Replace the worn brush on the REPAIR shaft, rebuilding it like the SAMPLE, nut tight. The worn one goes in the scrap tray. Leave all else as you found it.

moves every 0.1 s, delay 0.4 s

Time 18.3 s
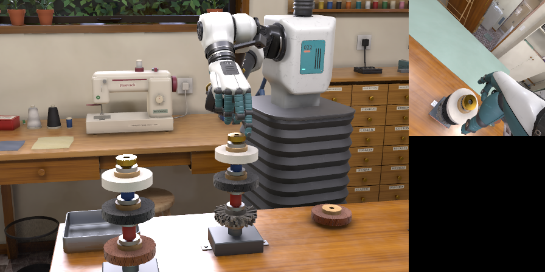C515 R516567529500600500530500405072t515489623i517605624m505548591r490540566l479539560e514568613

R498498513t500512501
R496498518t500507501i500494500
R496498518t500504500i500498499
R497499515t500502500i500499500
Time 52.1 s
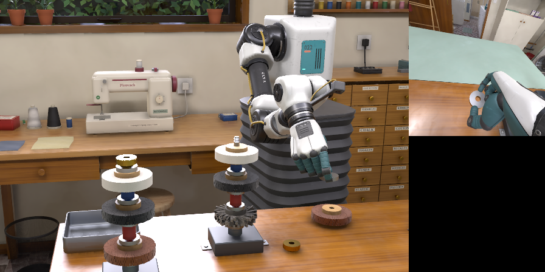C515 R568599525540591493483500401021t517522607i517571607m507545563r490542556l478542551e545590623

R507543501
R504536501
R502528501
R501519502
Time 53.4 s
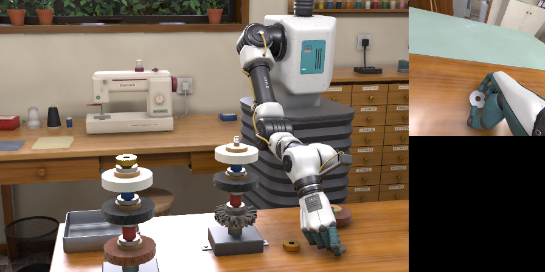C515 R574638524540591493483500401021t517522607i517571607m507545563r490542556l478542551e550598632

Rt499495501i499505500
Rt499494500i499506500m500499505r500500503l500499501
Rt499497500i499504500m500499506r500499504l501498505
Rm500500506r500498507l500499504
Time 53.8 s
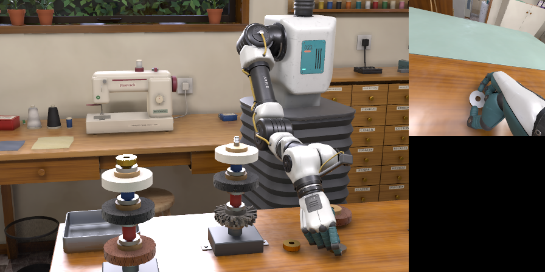C515 R574638524540591493483500401022t517521607i517572607m507545563r490542556l478542551e550598632

R501496501m500500506l500499503
R501487501m500500505r500499505l500500502
R501475501t500497502i500502503m500499504r500500502
R499464501r500500502l501500502
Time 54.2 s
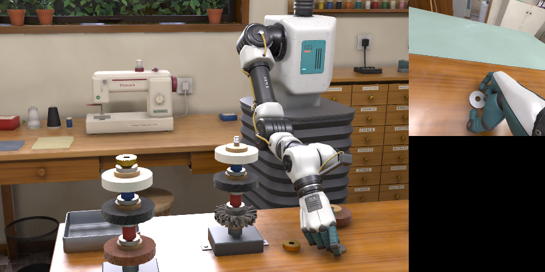C515 R574638524540591493483500401030t516516607i516578607m507544568r490541560l478540554e550598632

R498457502t500498502
R494452502l500500502
R491449502
R488447502i499500500
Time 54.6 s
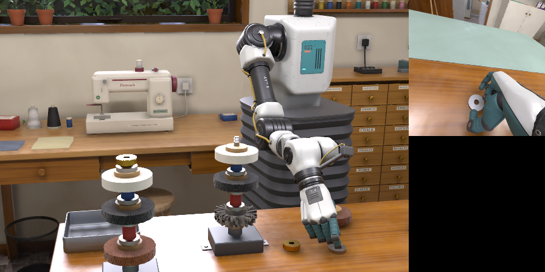C515 R574632524540591493483500401032t515514608i516579609m507543574r490540565l478540557e550598632

R488448502l501499501
R488447502
R488447503
R488447503
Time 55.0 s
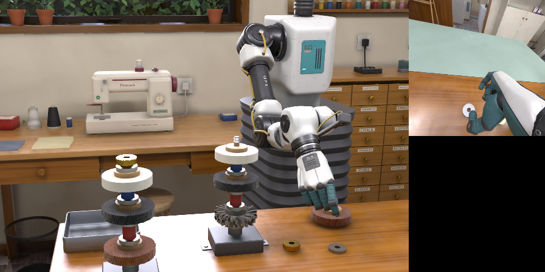C515 R571611525540591493483500401033t515513609i516580610m507543574r490540566l478540559e548595629

R486449503
R480451503
R473456504
R463466505
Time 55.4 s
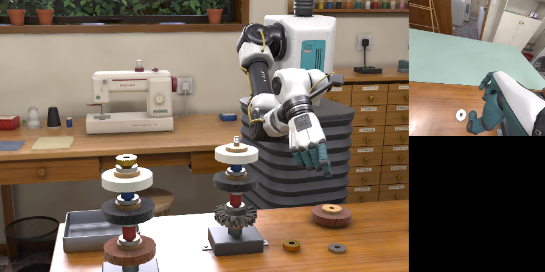C515 R566590525540591493483500401033t515513610i515580610m507543574r490540566l479539560e545589622

R456476505
R451486506
R450494506
R450499506
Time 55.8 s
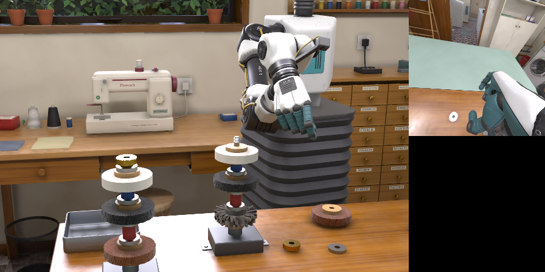C515 R556570526540591493483500401033t515513610i515580610m507543574r490540566l479539560e539580616

R451501506
R459509506
R470519505
R483526503
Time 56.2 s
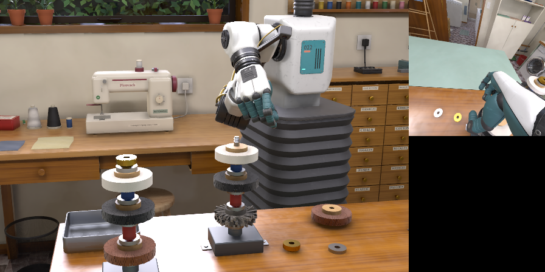C515 R534566528540591493483500401033t515513610i515580610m507543574r490540566l479539560e521576616

R495527502
R501521501
R502513501
R501505501
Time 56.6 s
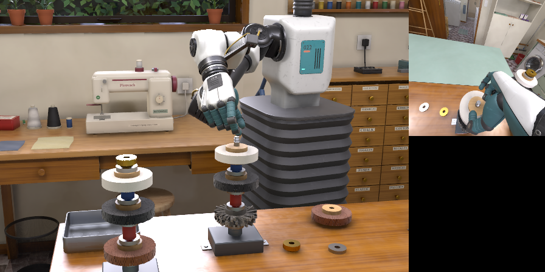C515 R518572529540591493483500401033t515513610i515580610m507543574r490540566l479539560e503575622

hold
Rt500505497i501495497
hold
Rt500505498
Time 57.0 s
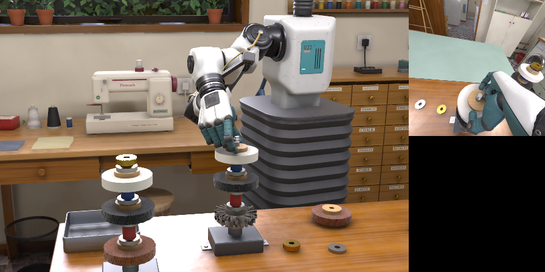C515 R518581529540591493483500401033t516513609i515580610m507543574r490540566l479539560e500579627

R501498502t500502499
Rt501506499i501494499m500500499r500500499l500500499
Rt501512497i502488496m500500497r500500497l500500497
Rt501515496i502484494l501500497
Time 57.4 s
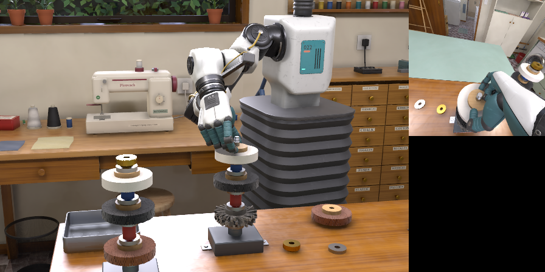C515 R517581529540591493483500401027t516517607i516576608m507543574r490540566l479539560e500579627

Rm500500497r500500497
Rt501515496m500500497r500500497l501501497
Rm500500497
Rm500500497r500500497l500500498
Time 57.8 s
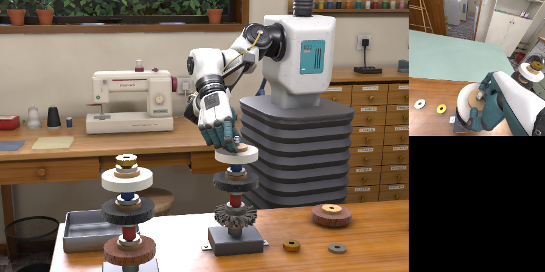C515 R517581529540591493483500401025t516519607i516575607m507543572r490540564l479539558e500579627

R501496501m500500497r500500497l500500498
R501490501
R501482501m500500497r500501498l500501498
R501474502
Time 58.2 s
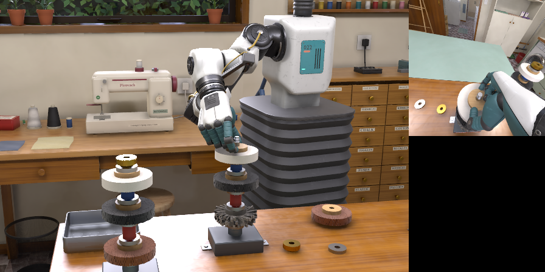C515 R517581529540591493483500401025t516519607i516575607m507543568r490540561l479540555e500579627

R501469502
R501467501m500501499r499501499l500501499
R501468503
R504469511500501500500
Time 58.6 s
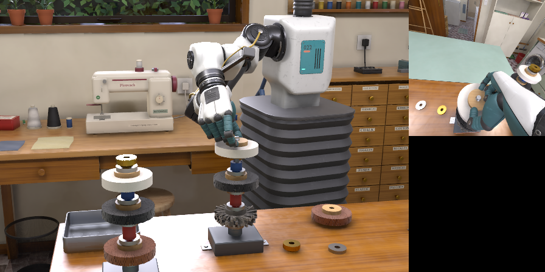C515 R517577529540591493483500401025t516519607i516575607m507543565r490540558l479540552e500577626

R509472520500503500500m500501499r500501499
R514482533500505500500
R519492544500506500500
R521500550500507500500
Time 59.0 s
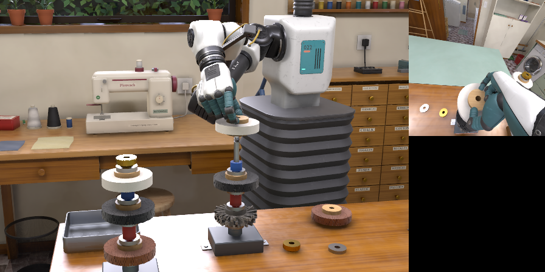C515 R518564530540591493483500401025t516519607i516575607m507544563r490541557l478541551e503572621

R522507549500507500500
R520520542501508499500
R516532533501508499500
R511542521501508500500
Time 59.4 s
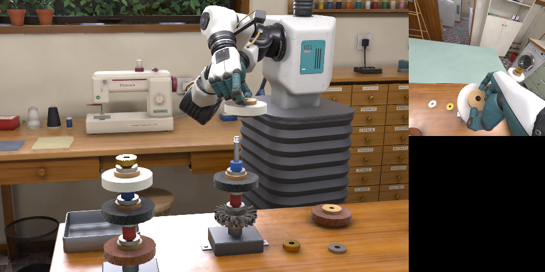C515 R524558545539591489475499403026t516519607i516575607m507545563r490542556l478541551e497573625

R506548510500507500500
R504550503500506500500
R503551501501506500500
R502551501501506500500
